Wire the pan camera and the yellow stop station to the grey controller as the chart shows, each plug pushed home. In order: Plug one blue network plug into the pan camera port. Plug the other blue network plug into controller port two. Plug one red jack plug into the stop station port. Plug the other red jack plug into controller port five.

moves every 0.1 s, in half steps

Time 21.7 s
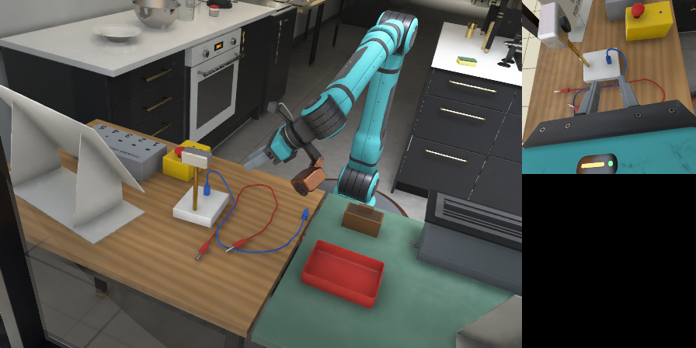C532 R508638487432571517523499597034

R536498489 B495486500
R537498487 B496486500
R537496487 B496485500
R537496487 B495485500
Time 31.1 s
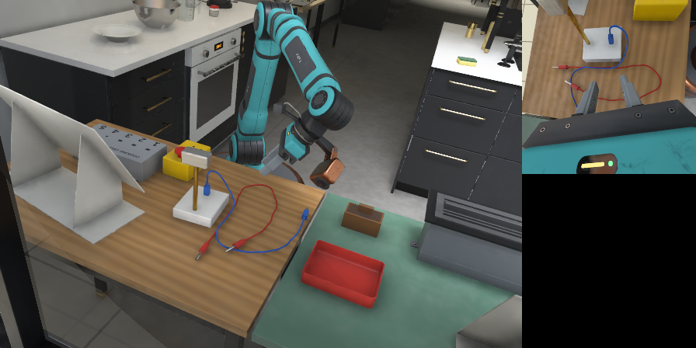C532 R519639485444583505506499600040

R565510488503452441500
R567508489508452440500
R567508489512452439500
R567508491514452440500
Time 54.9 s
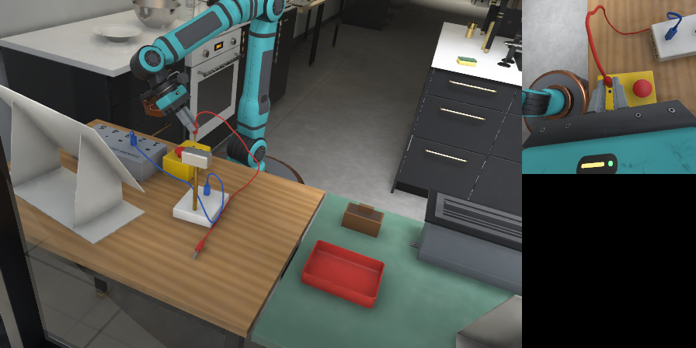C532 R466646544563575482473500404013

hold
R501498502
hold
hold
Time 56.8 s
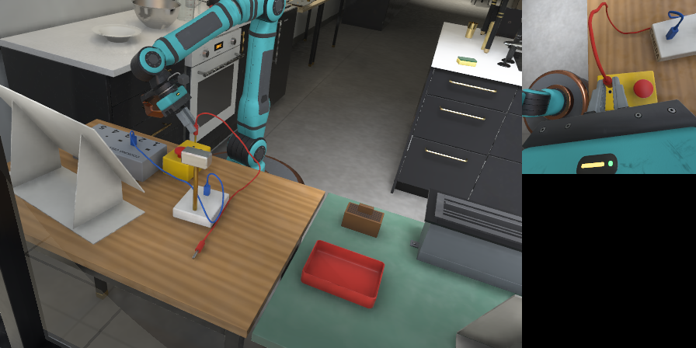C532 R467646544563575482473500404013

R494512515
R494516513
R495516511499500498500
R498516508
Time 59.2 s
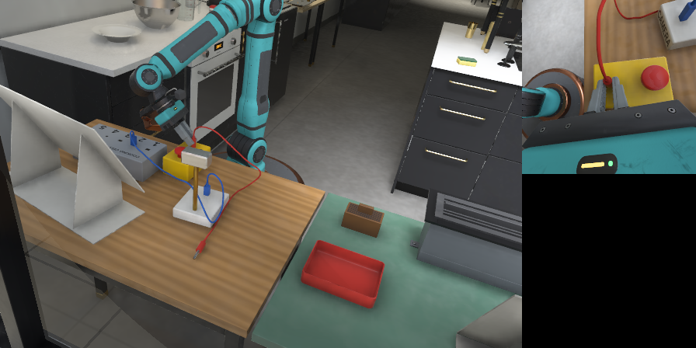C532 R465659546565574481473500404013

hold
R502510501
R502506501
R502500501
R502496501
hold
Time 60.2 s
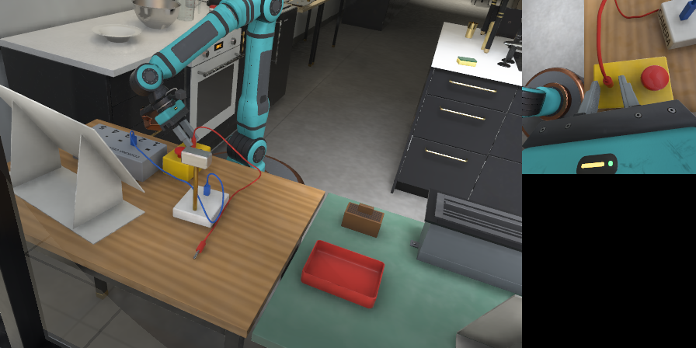C532 R465659546564575482473500404034

hold
R501496502500500500511
R498490501
R493482504
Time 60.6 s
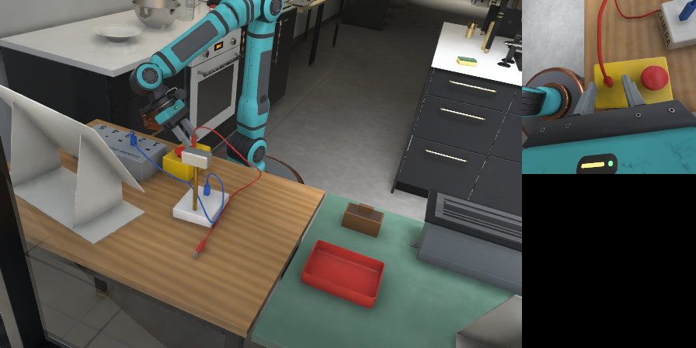C532 R465658546564575482473500404045

R484464506
R480446507501502504500
R481422503503502513500
R489406495506500522500
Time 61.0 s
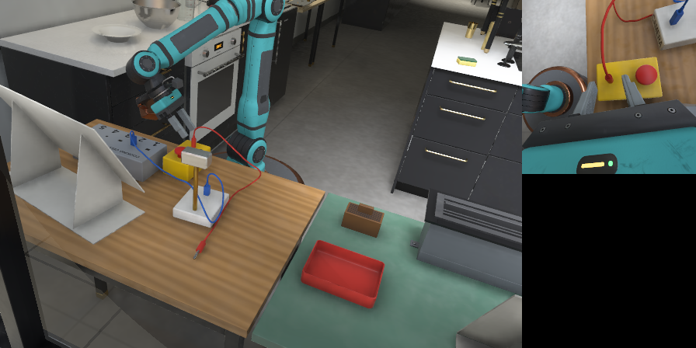C532 R462651547562576482472500404045

R505394481510498534500
R520392464512494540500
R538400442510490542500
R549416424508484539500
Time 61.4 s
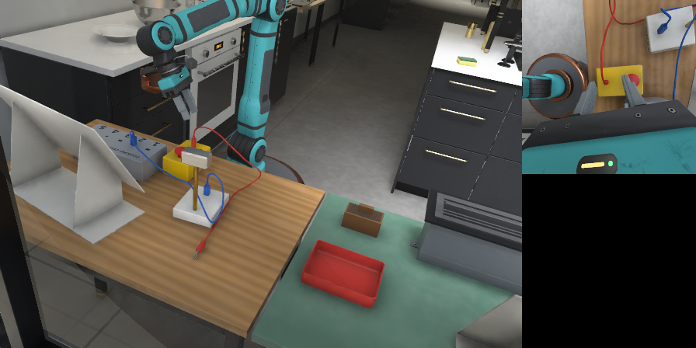C532 R464632540543590490475501403045

R560438406507480537500
R565454397506476533500
R569472390502472530500
R568486386502470525500
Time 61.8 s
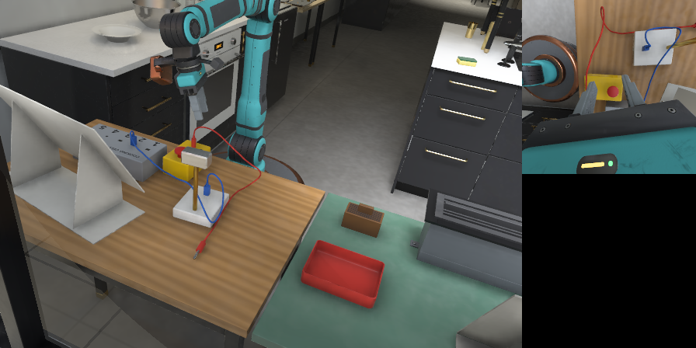C532 R475625523525597498489501401045

R569500382500468523500
R567508381499468520500
R565518381497466520500
R562526382495466519500
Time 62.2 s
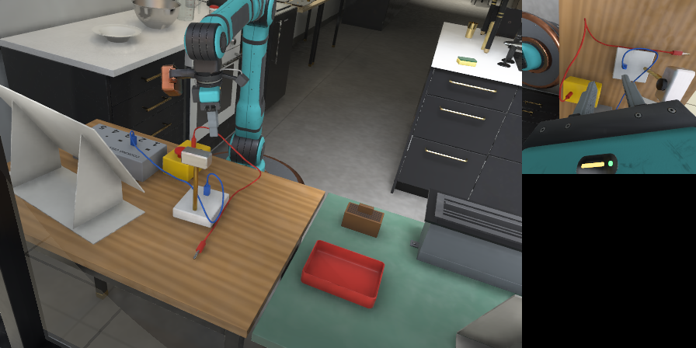C532 R485626502512599502509501400045

R558534381495464519500
R555540380494464521500
R549548378492464521500
R542556379490462522500
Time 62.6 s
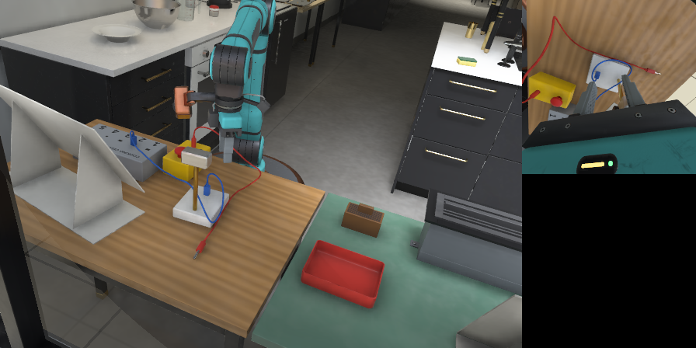C532 R493632484501600501527501404045

R534564381488462524500
R524572384487460527500
R511580389482460530500
R495588395479460534500
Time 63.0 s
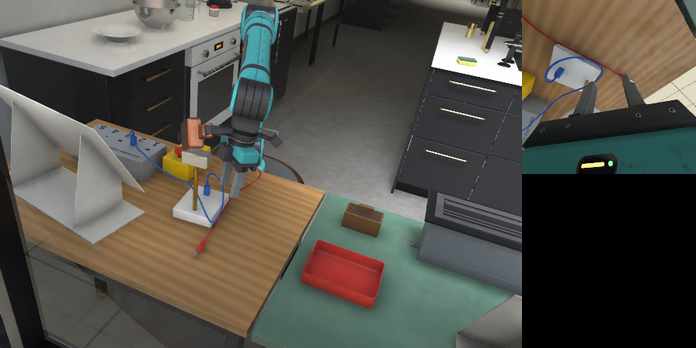C532 R498646462484598492551501414045

R475592408472462536500
R460592423470464535500
R456580447471472530500
R462564465477480523500
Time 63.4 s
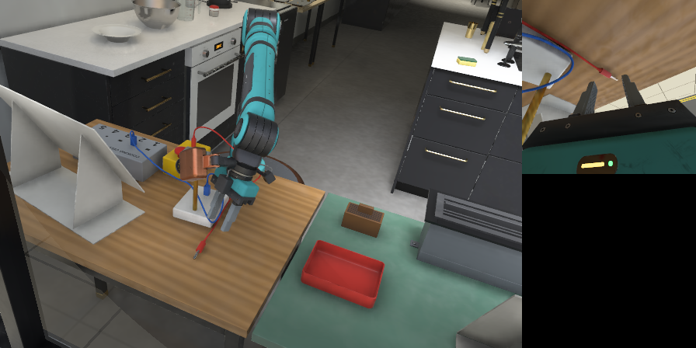C532 R492661449469591473566500425045

R472544482486490515500
R481526493
hold
R496502501
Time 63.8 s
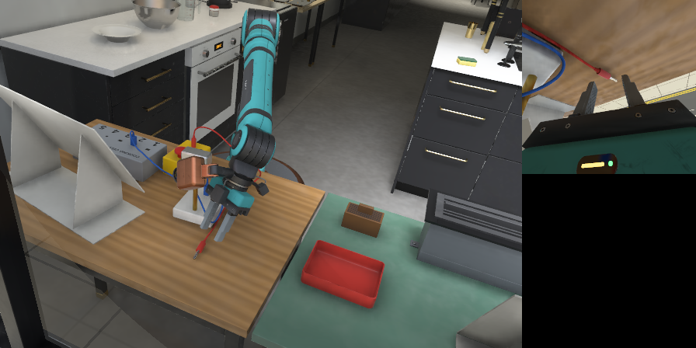C532 R489666447466588468569501427045

hold
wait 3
R497498503
hold
hold
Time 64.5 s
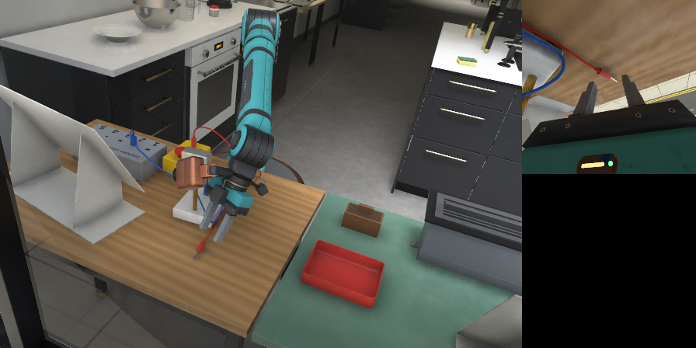C532 R489666447466588468568500427045

hold
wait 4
R494500500495500503500
R490506497492500508500
R481514495486500515500
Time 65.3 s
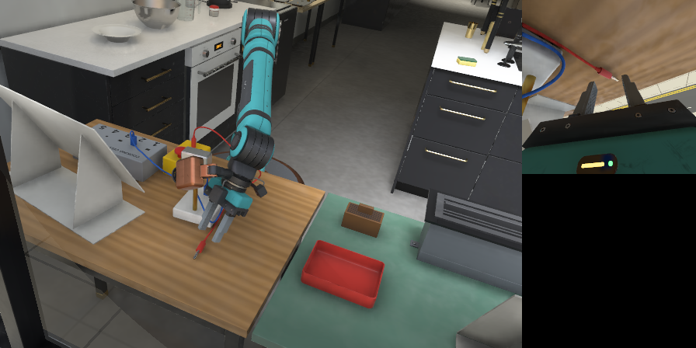C532 R488667447463587466568500427045

R475520491480498520500
R475526493480498520500
R479530494481498516500
R488528497489500511500
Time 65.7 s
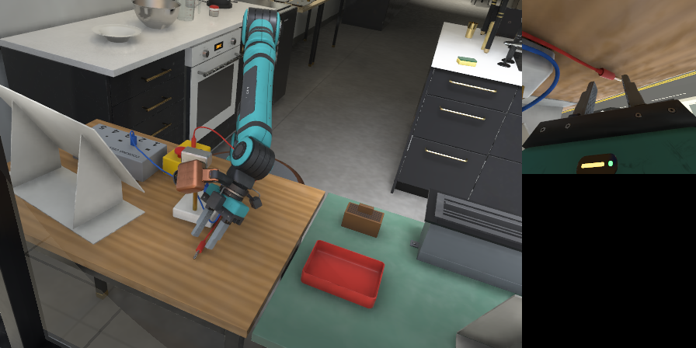C532 R484671446455578457569500428045

R494526498
R498518501
R499512502
hold
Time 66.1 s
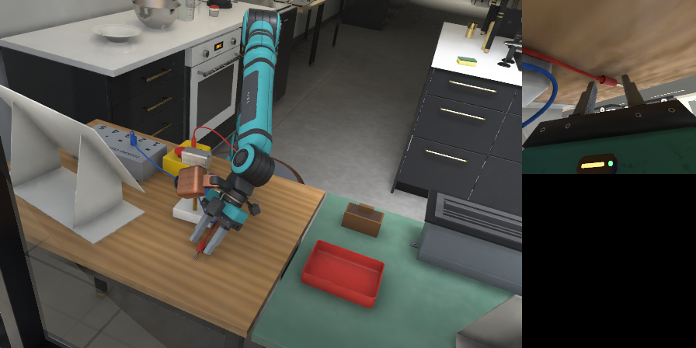C532 R483675446453577456569500427045

hold
hold
R499498502500500500460
R499498502500500500460
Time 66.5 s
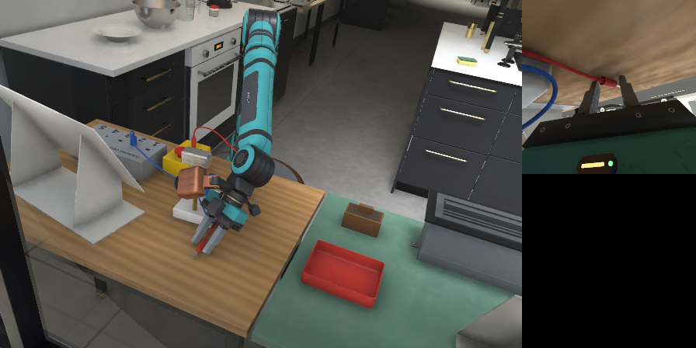C532 R483675446453577456569500427025

R499498502500500500465
hold
hold
hold
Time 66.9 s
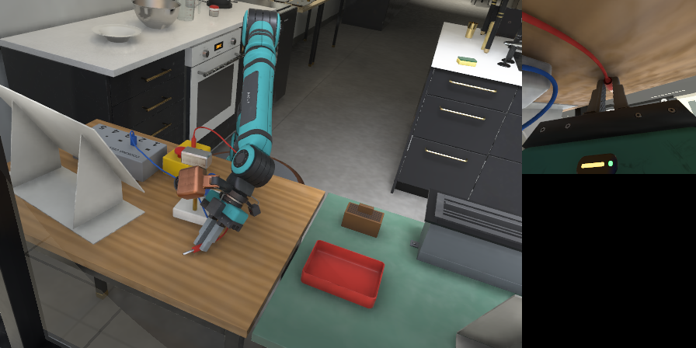C532 R483675446453577456569500427014

R499490502
R499476502
R499462502
R499454502
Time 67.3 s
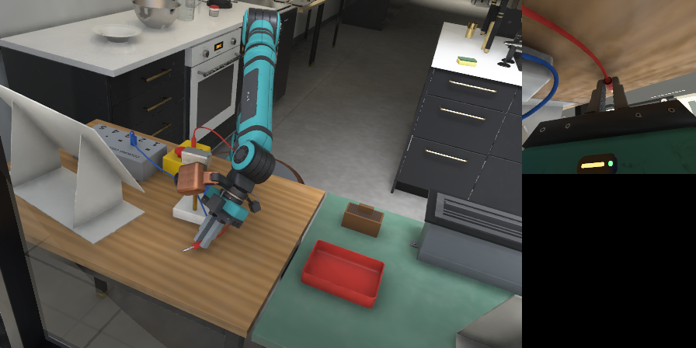C532 R483672446453577456569500427014

R500460500
R500472500
hold
R499494502
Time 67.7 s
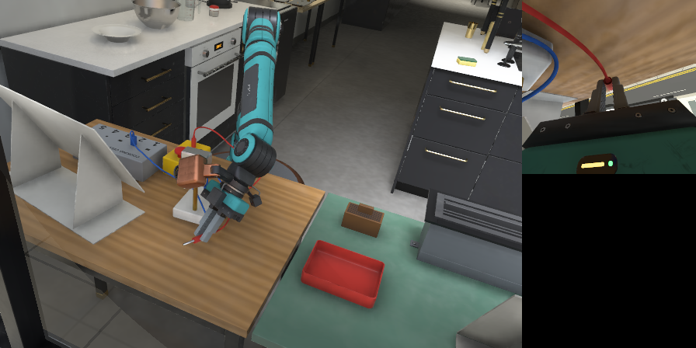C532 R483668445453577456569500427014

R499496502498500499500
hold
hold
R502484499501500498500
R507468496502500499500
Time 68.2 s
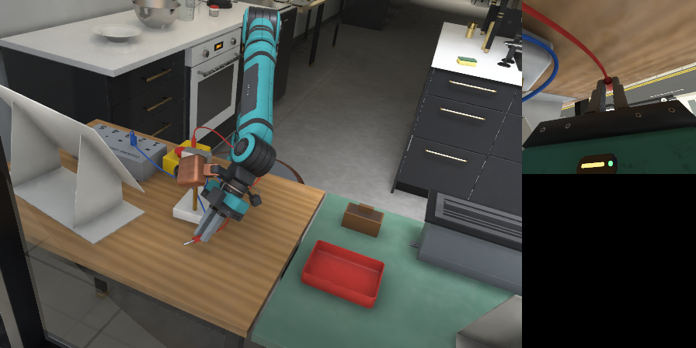C532 R483667445454577456569500427014

R515436490503502497500
R523408485505504495500
R528384487508506492500
R531370494509506488500
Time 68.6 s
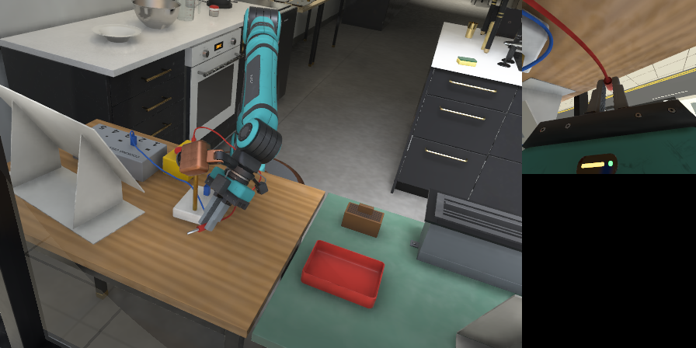C532 R487655443455579459567500426014

R530364510512510487500
R530366529512512485500
R525374552515516483500
R519386575516518479500
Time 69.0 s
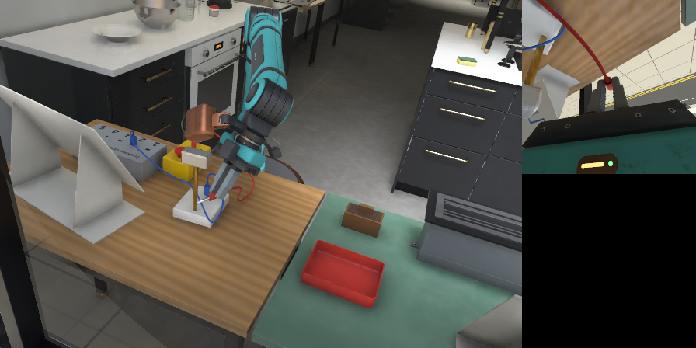C532 R491635445459585466563500423014

R511406600517522475500
R501426620517526474500
R491448634517528474500
R481468642517528474500
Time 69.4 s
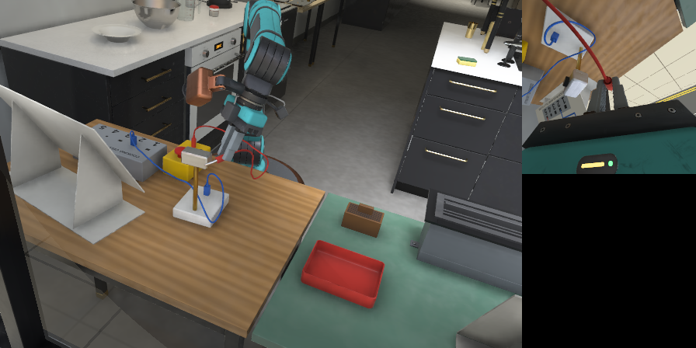C532 R493619464469593480551499414014

R474486644517528474500
R468498645515530473500
R462508645513530473500
R456516642512530472500
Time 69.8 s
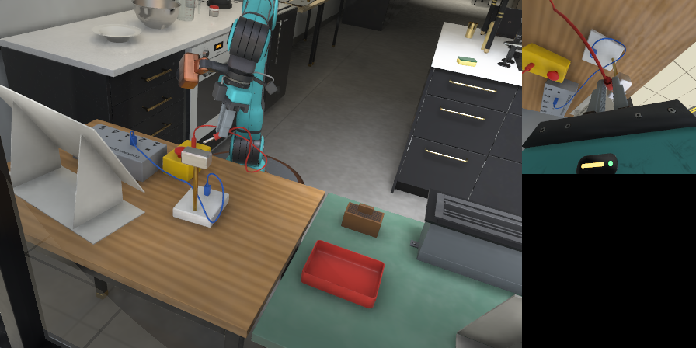C532 R489618488482598492536499407014

R451524638512532472500
R446528635509532473500
R440532631509532473500
R437532628507532473500
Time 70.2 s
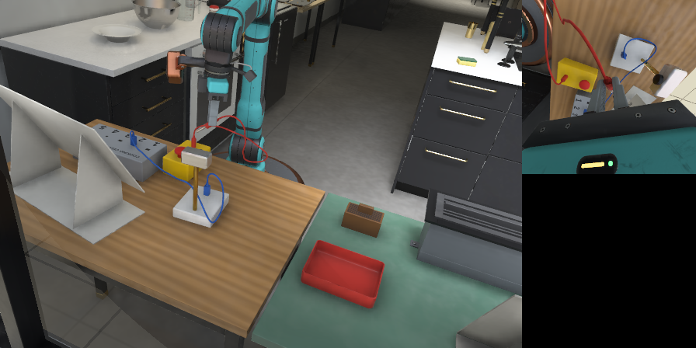C532 R480622510497600498519499402014

R433534621506534470500
R428534615504534470500
R419536609501536471500
R415536604499536471500
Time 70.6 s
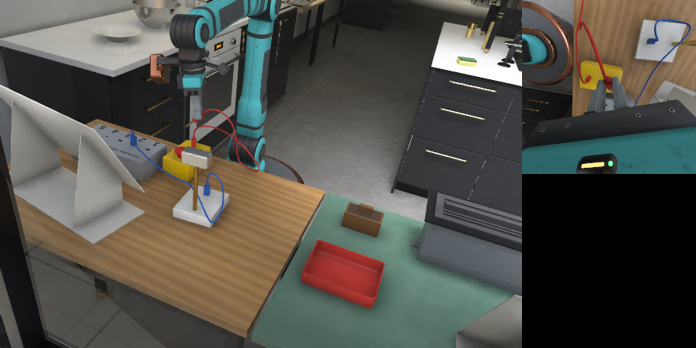C532 R471627527513599499502499400014

R408534596498538470500
R404534588498538470500
R396532580496540470500
R390530572494540469500
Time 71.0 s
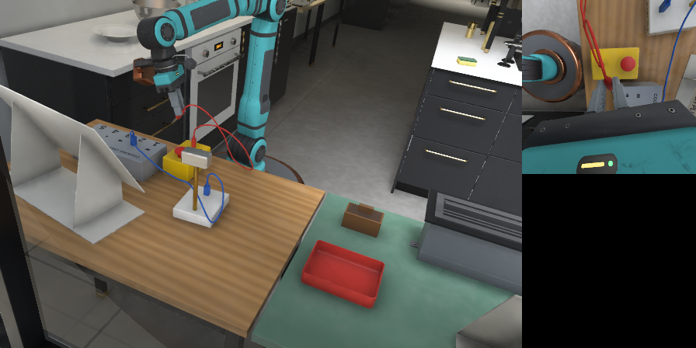C532 R455633543530595493480499402014

R381526559492542469500
R376522548488542468500
R370518536487542470500
R367514525485542471500
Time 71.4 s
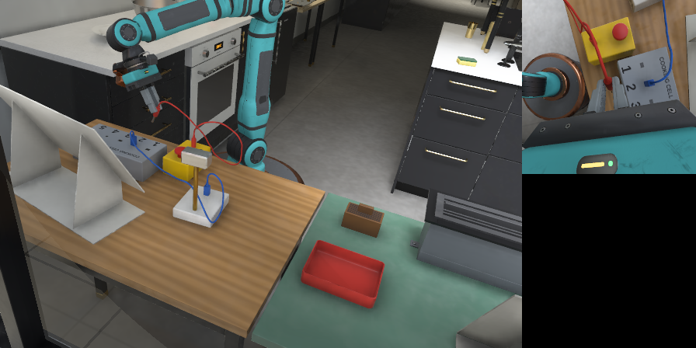C532 R433638554545586476454499411014

R363508511482544473500
R361502500480544474500
R359494487479544476500
R361490480479542478500
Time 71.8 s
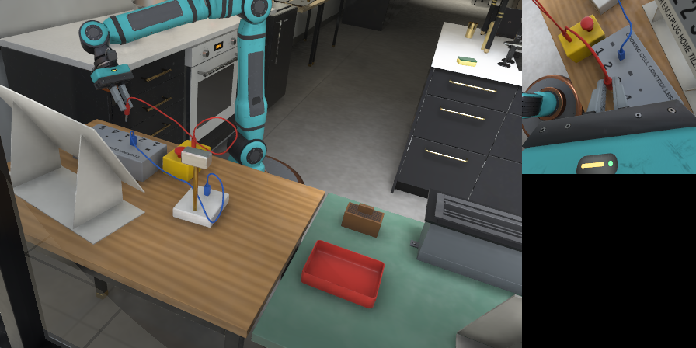C532 R412639555549576458435500424014

R369490471478538480500
R384494469479534484500
R414502475484526490500
R445510481489518493500
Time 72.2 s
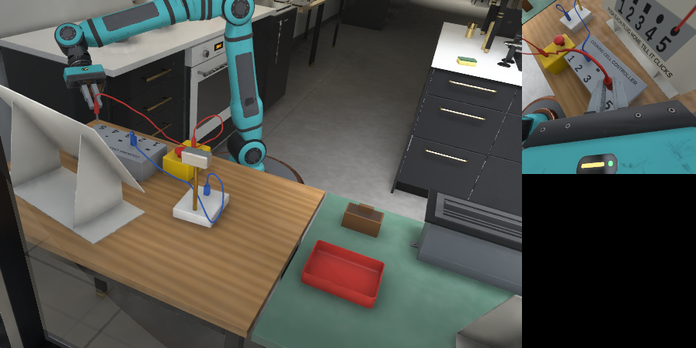C532 R389639550546564438420500441014

R473516491
R490518497
R500514500
R503508503
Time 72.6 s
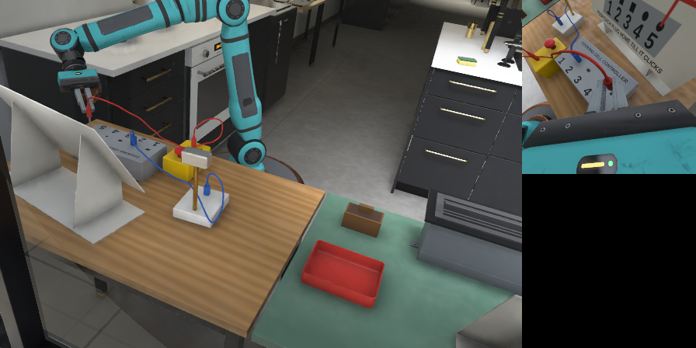C532 R385642549544562435417500444014

hold
hold
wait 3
R504496501
hold
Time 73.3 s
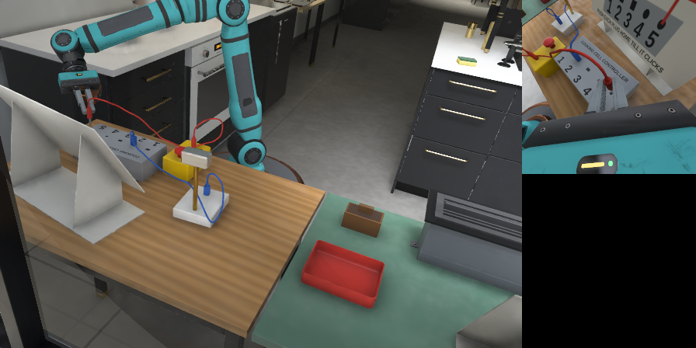C532 R385642549544562435417500444014

hold
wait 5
R506502502
R508506502498500499500
R510514503
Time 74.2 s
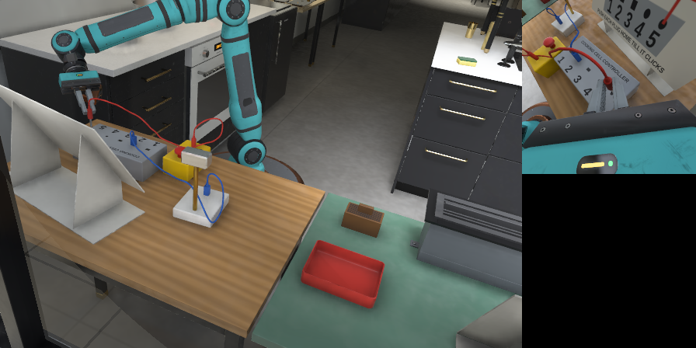C532 R386643549544562435417500444014

R511520505
R509524504
R507522504
R503518503
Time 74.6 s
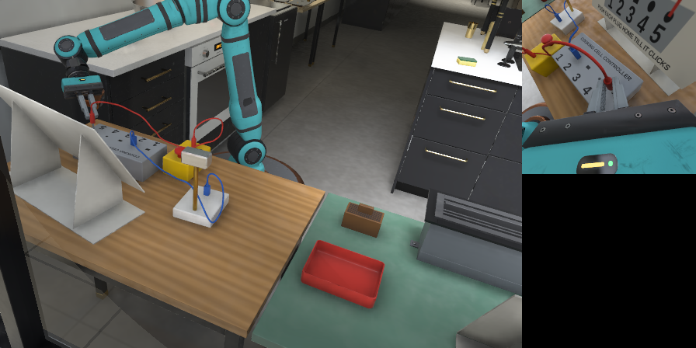C532 R387647549544561434417500444014

R503516503
R501514502
R502510501
hold
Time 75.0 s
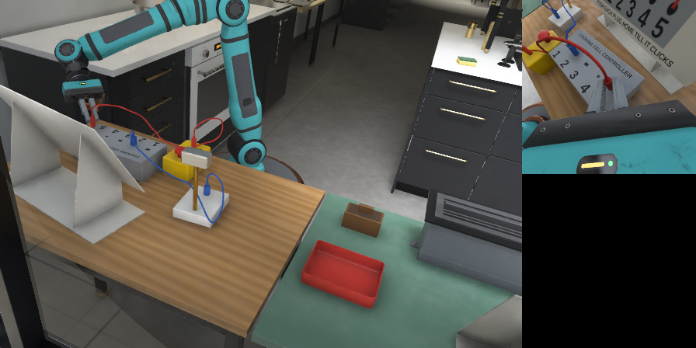C532 R387650549544561434417500444014

hold
R502504501
R502510501
R502518501
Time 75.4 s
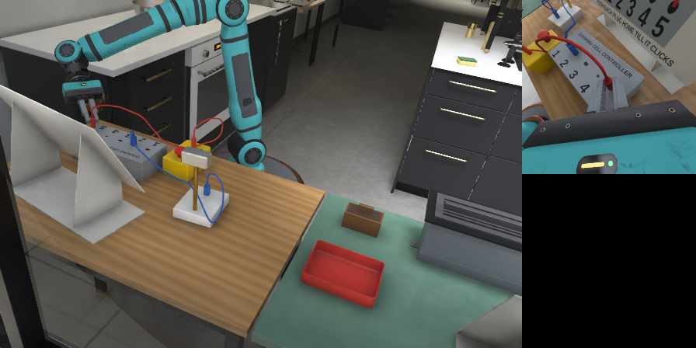C532 R387650549544561434417500444014

R502524501500500500500
R502528501
R502526501
R502530501
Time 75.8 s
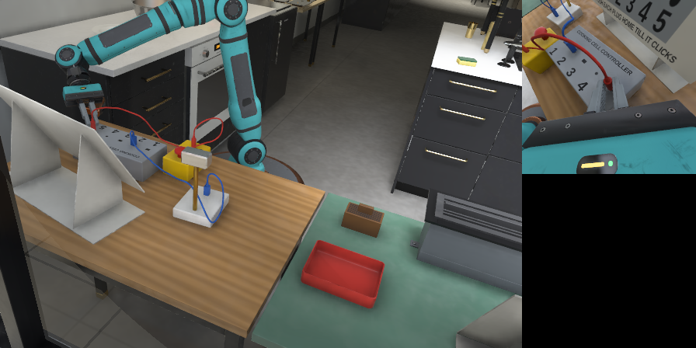C532 R387654549545560433417499444014

R504530499
R504526499
R504522499
hold
